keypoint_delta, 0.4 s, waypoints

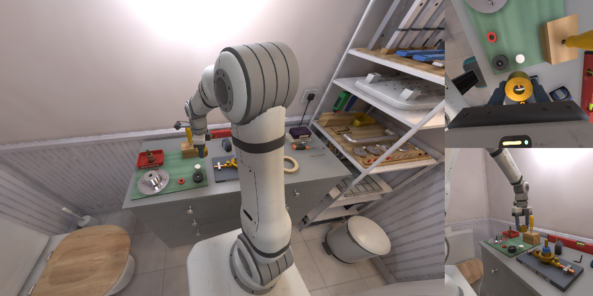R -97 514 497, 0 100 0, -4 0 100, 52. Base. Camera 664, 0 70 71, 100 0 0

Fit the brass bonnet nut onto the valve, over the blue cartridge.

R602489509545500532456500469 B500500500
